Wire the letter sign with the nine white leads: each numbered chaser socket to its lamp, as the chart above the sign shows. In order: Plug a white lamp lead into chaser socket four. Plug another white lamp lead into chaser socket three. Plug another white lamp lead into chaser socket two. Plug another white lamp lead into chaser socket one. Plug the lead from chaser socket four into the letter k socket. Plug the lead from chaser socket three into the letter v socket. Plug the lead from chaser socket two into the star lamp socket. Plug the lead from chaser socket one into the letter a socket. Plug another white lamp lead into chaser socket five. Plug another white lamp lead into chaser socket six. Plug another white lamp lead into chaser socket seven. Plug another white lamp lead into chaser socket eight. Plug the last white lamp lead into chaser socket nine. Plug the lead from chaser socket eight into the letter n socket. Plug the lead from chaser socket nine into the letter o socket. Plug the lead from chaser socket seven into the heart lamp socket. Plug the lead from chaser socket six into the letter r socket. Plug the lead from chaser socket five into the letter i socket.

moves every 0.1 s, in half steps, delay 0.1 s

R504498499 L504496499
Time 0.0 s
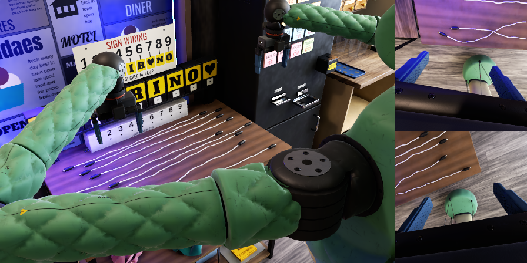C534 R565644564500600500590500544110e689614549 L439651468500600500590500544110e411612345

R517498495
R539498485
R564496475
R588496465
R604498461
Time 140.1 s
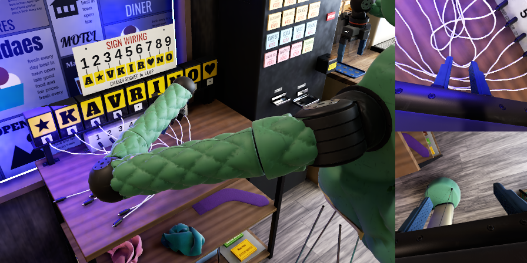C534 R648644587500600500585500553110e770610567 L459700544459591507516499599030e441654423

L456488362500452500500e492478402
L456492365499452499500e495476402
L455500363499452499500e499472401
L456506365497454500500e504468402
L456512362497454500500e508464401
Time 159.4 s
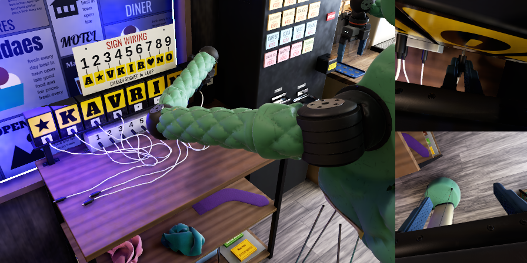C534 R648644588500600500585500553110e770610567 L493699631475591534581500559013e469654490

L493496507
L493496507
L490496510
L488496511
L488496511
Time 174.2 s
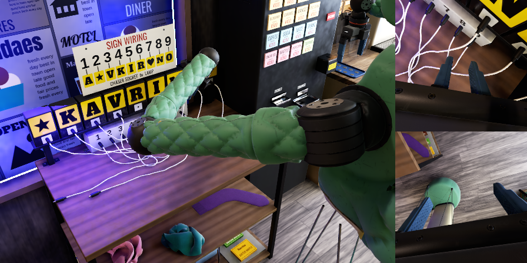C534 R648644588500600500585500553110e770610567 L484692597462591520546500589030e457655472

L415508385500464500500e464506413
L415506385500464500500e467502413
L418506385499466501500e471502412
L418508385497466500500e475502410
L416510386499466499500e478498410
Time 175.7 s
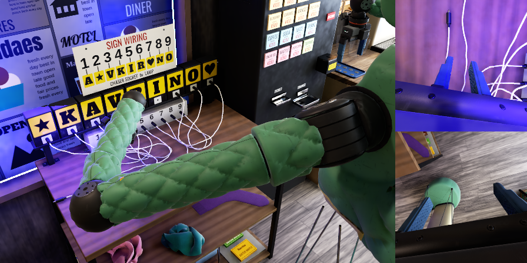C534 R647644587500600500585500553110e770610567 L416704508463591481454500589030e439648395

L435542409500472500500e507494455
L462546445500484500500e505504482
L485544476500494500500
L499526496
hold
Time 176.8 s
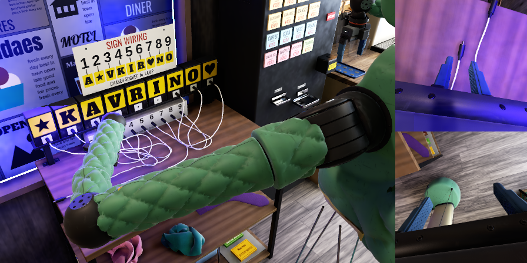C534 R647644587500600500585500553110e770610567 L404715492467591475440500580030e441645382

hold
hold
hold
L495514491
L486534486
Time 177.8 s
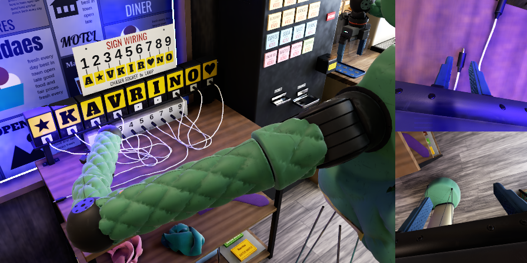C534 R647644587500600500585500553110e770610567 L400728489467591474440501580030e442649382

L500512497500500503470
hold
L501500499500500500500
hold
hold
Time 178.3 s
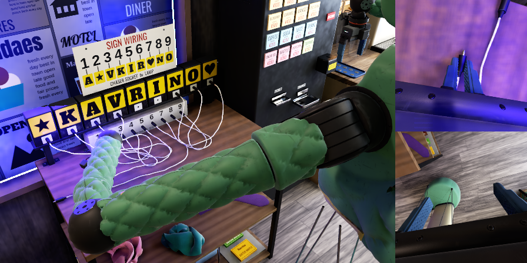C534 R647644587500600500585500553110e770610567 L399731488466590475440500580012e442650382

hold
L500474497
L501444501500502500500
L508412517500510500500e491474505
L520396539500522500500e488472517
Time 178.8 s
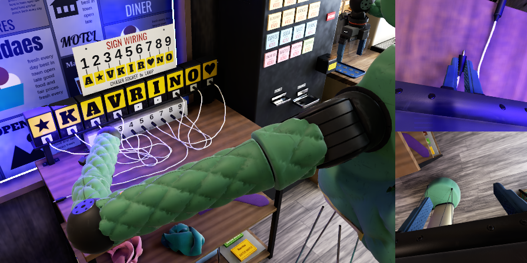C534 R647644587500600500585500553110e770610567 L399726489466591475441500581012e442648381

L531410567500536500500
L539438587500548500500
L543454597500556500500
L543456600500556500500
L546458600500556500500
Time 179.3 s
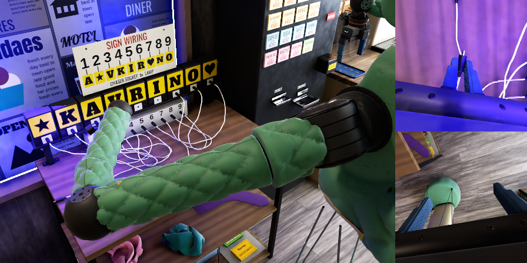C534 R647644587500600500585500553110e770611567 L407706507459591489473500596012e439645388

L547458601500558500500e494508564
L547466601503556500500e496506565
L550470607503556500500e497508572
L550478610500556500500
L553484616500558500500
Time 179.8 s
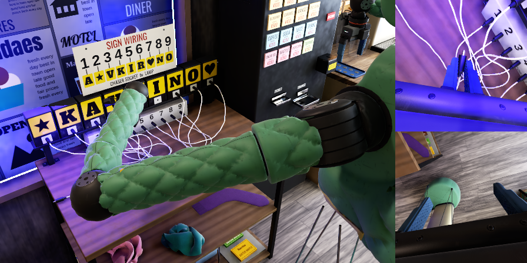C534 R647644587500600500585500553110e770610567 L420697535459591511525500597012e438646403

L553494616501556499500
L553500616501556499500
L549504611503552500500e514516592
L536506601503544500500e514510587
L517506581500530500500
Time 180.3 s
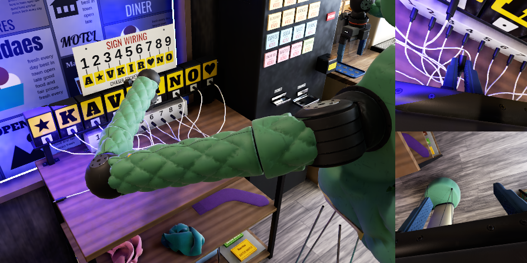C534 R647644588500600500585500553110e770610567 L434696567470591529571500571012e440650425

L496510559500516500500
L484508543
L478508529503502500500
L485502517
hold
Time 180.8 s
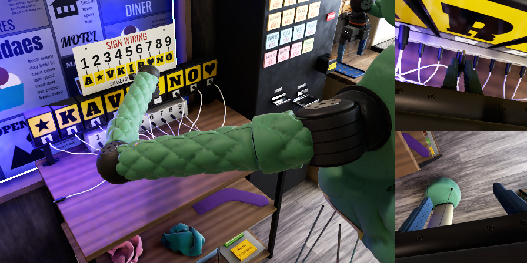C534 R648644588500600500585500553110e770610567 L434699584475591534581500559012e443652438

hold
hold
hold
hold
L499498496
L497498494
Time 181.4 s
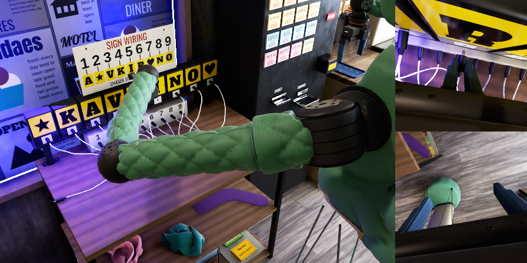C534 R648644588500600500585500553110e770610566 L433699585475590534581500559012e443652439

hold
hold
hold
L499498499
L498500504
L497500506
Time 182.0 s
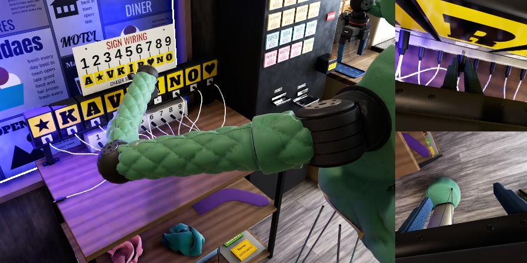C534 R648644587500600500585500553110e770610567 L433699585475591534581500559012e443652439

L496498507
L494498506
L494498506
L494496506
L493496507
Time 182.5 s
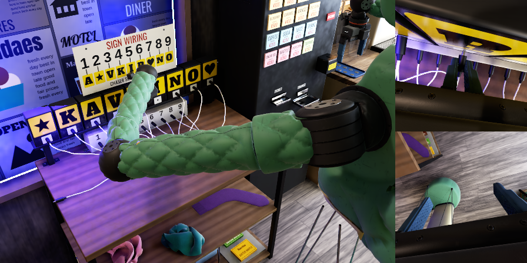C534 R648644588500600500585500553110e770610567 L431699587475591534581500559012e444652441

L490496510
L488498511
L488498511
hold
hold
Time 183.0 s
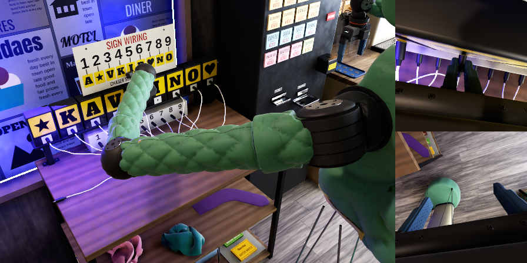C534 R648644587500600500585500553110e770610567 L430699588476591533581500559012e445653443

L499496499
L500496494
L502496493501500501500
hold
hold
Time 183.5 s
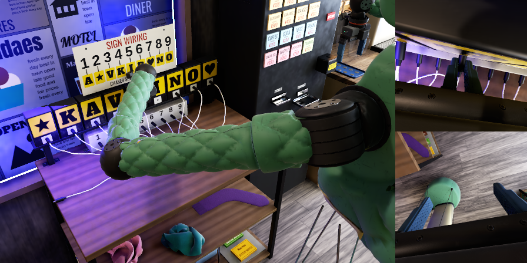C534 R647644588500600500585500553110e770610567 L430699588475591534581500559012e444653443

L503496494500500500518
hold
hold
hold
hold
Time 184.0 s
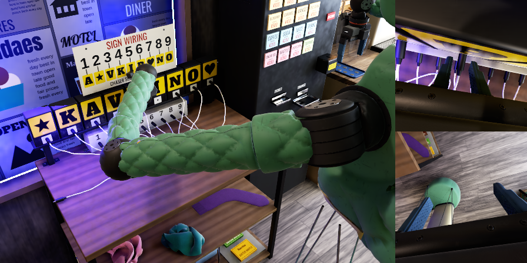C534 R648644587500600500585500553110e770610566 L431699588475590534581500559030e444653442

hold
L502488493
L509464483
L508452456500492500500e488478479
L499456418500480500500
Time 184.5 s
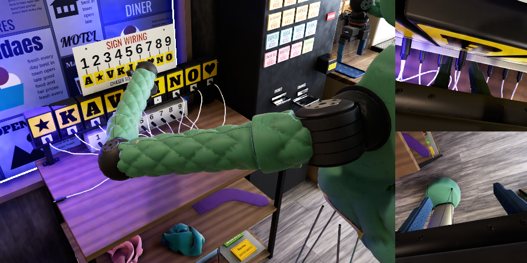C534 R647644588500600500585500553110e770610567 L432695586474591534580500560030e444652441

L473472390501468499500
L445494381501456499500
L426508380499448499500
L422512381499446499500e493492432
L423512380500444500500e494488433
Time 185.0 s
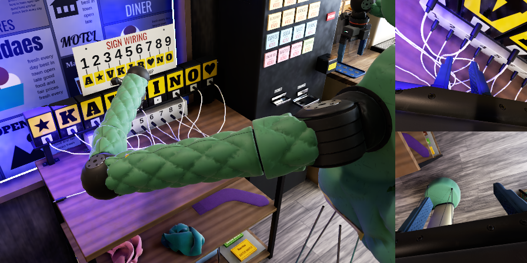C534 R648644587500600500585500553110e770610566 L420691557464591523553500585030e439648420

L423512377499444501500e497490433
L426514377499446501500e500492439
L428516378500446500500e501492443
L423518377500446500500e503492445
L425524378499448499500e504494452
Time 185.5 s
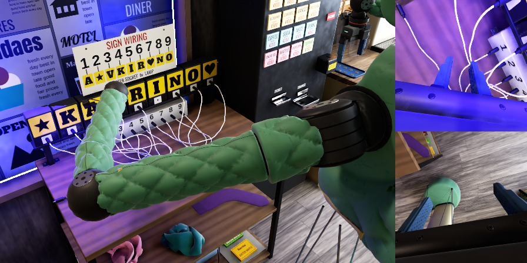C534 R647644587500600500585500553110e770610567 L399696524458590502504499600030e438643399

L430526384499448499500e504492458
L430530384500448500500
L433536390499450501500
L437548397499454501500
L455554421500466500500
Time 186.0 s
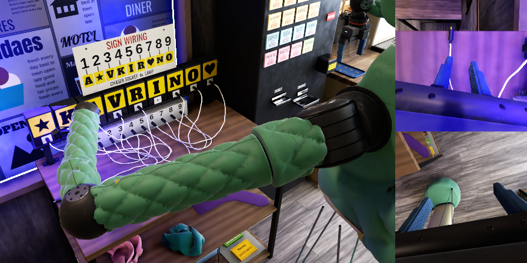C534 R647644587500600500585500553110e770610567 L379705493462591482457500590030e439640384

L477552458500482500500
L493538484
hold
hold
hold
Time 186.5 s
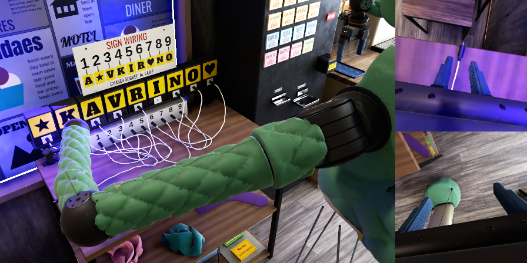C534 R647644587500600500585500553110e770610567 L374716485465591477447500585030e440643382

hold
L501498499
L503498500
L504498502
L504496502
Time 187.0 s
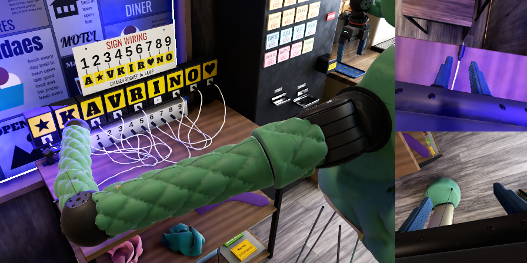C534 R647644587500600500585500553110e770610567 L374716485464591477447500585030e440643381

hold
hold
hold
L494514494500498500500
L486532488
L481546485
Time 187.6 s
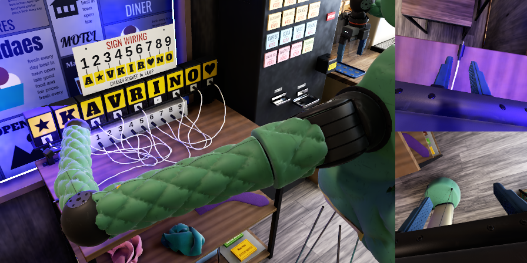C534 R647644587500600500585500553110e770610567 L374717485465591477446500584030e440643382

L479550484e501518518
L485544487e501516518
L492530491501500501500e501516516
L497520494e501516516
L500510497500500500470e501512513
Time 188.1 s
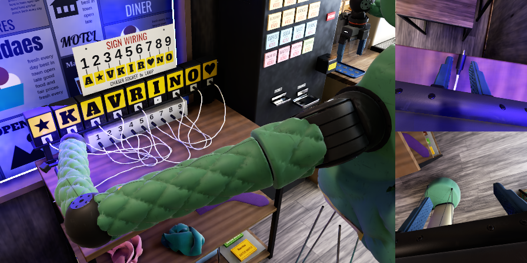C534 R647644587500600500585500553110e770610567 L369729482465591477446500584030e441647383

L501502499
hold
hold
hold
hold
L503474497
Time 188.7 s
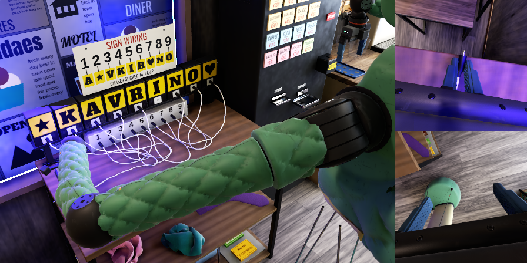C534 R647644587500600500585500553110e770610567 L369731482465591477446500584013e441647384

L504444502
L517412517501506501500
L535402539500516500500
L557414568500530500500
L573442591500540500500e492498535
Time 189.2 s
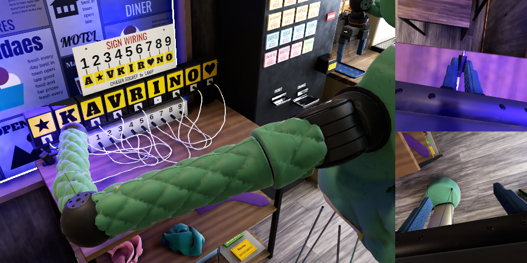C534 R647644587500600500585500553110e770610567 L372715486463591480451500587013e440643382

L581458602500544500500
L587460608500546500500
L587464605500546500500
L588464604500544500500e494512561
L588464604500544500500
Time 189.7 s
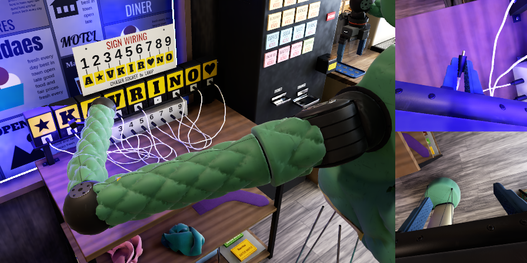C534 R647644587500600500585500553110e770610567 L394704513458591495489500599013e439644391

L585468604500544500500
L587474605501544499500
L590478608501544499500
L591482609500542500500e505520589
L590486608500542500500e508518592
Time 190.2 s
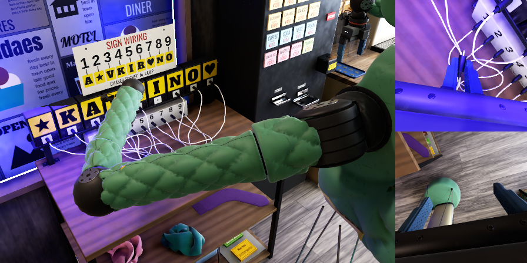C534 R647644587500600500585500553110e770610567 L417696541460591513530500595013e438648408

L590490608501540499500e511518592
L590498605501540499500e515520594
L588500604501538501500e519520595
L585502604501538501500e523518600
L578504602500536500500e528518598
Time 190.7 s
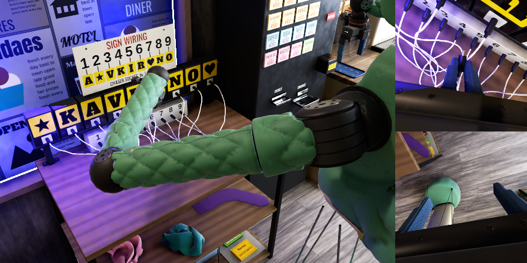C534 R648644588500600500585500553110e770610567 L442695571467591526563500577013e442652431

L567504596501532499500e529514594
L535508574501520499500
L507508557501512499500
L488506542
L480506531501502501500
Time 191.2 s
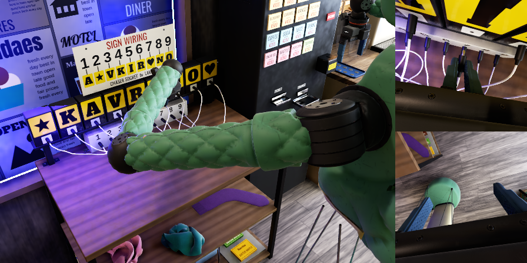C534 R648644588500600500585500553110e770610567 L456698595475591533580500560013e448654451

L485502517
hold
hold
hold
hold
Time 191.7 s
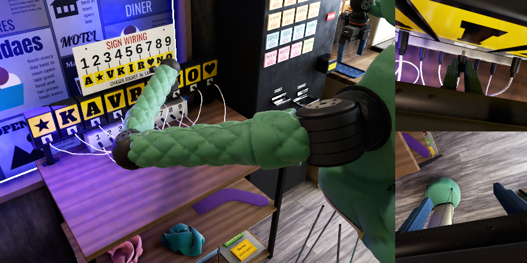C534 R648644587500600500585500553110e770610567 L453699600475591534581500559013e449655455

hold
L499498496
L497498494
hold
hold
hold
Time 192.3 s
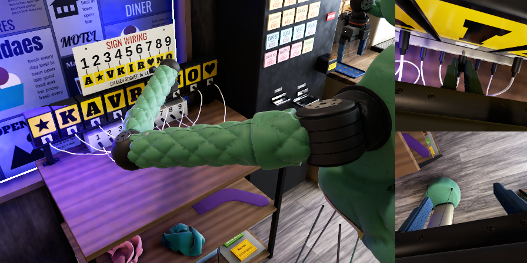C534 R648644587500600500585500553110e770610567 L453699599475591534581500559013e449655455

L500498500
L498498504
L497498506
L496498507
L496498507
L494496506
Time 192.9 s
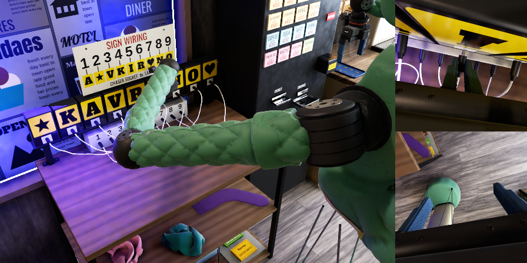C534 R648644588500600500585500553110e770610567 L452699601475591534581500559013e450655456

L491496505
L491496508
L491496508
L490496510
L488496511
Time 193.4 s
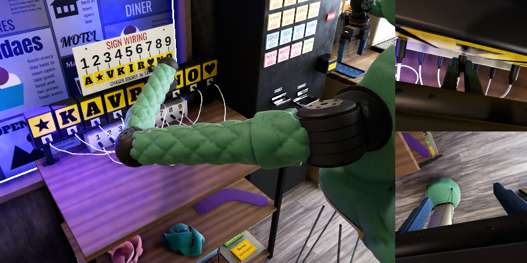C534 R648644587500600500585500553110e770610567 L451699602475591533581501559013e450655458

hold
hold
hold
L497496497
L500496494
L502496493
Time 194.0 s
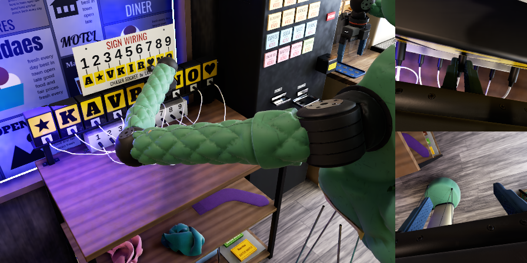C534 R648644588500600500585500553110e770610567 L450699603475591534581500559013e451655459

hold
hold
L503496494501500499517
hold
hold
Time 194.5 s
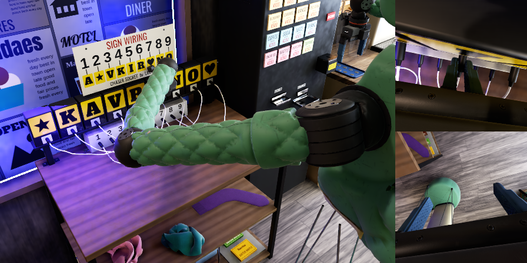C534 R648644588500600500585500553110e770610566 L450699603475590535581500559013e450655458

hold
hold
L499498499
L502486493e501492513
L507466485e496484507
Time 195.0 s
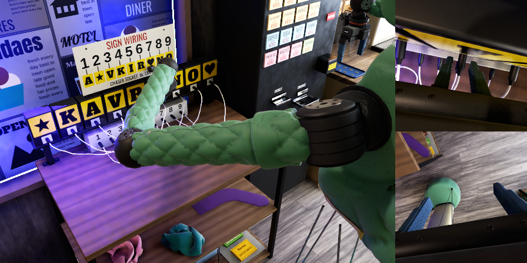C534 R648644588500600500585500553110e770610567 L451699603475591534581500559030e450655458

L518448469500500500503
L534438448
L542438432500500500515
L548446420
L550456413499500499515e483488453
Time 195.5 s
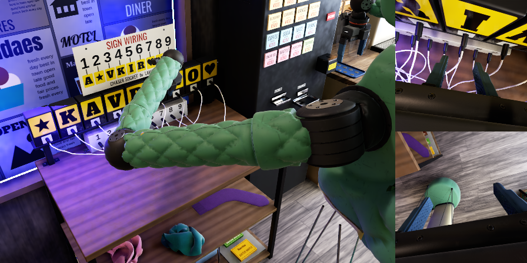C534 R648644587500600500585500553110e770610567 L459685590475590535581500559046e446650450

L549462412e483486450
L547460410500500500514e484488449
L549462409e487492449
L549462412499500499515e488488453
L547462410e490486455
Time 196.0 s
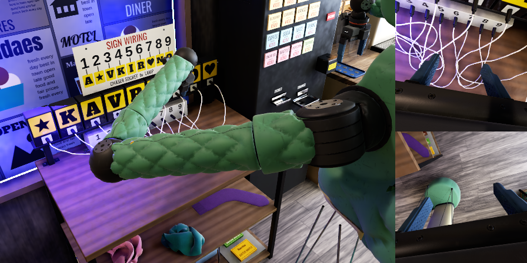C534 R648644587500600500585500553110e770610567 L472675567474590535581500559085e440647434

L549462409499500499514e490486455
L549464412e491486456
L541468422499500499506
L530476441
L519486465
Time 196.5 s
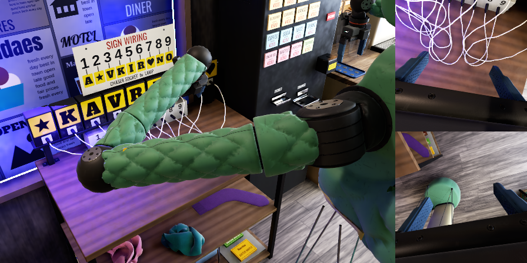C534 R648644587500600500585500553110e770610567 L484665545475590535581500559110e437642420

L507494485
hold
L499498499
hold
hold
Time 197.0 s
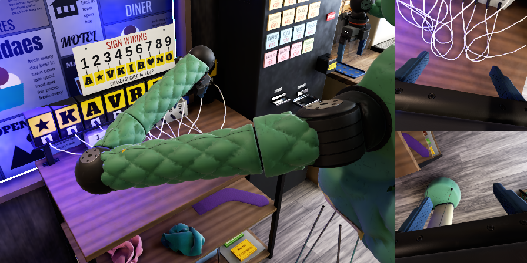C534 R648644588500600500585500553110e770610567 L485665543475591534581500559110e437641417

hold
L502498496
hold
L500498497
hold
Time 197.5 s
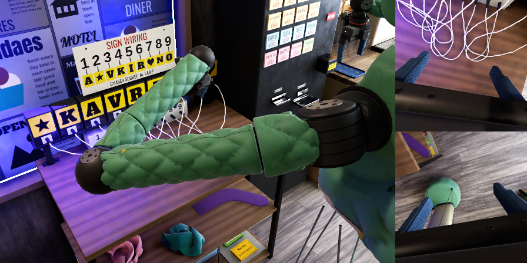C534 R648644587500600500585500553110e770610567 L486664543475591534581500559110e437641417

hold
hold
hold
hold
hold
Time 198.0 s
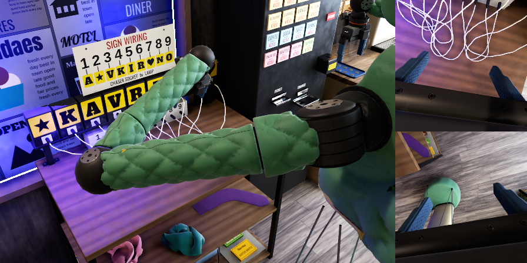C534 R648644587500600500585500553110e770610567 L486664543475591534581500559110e437641418

done
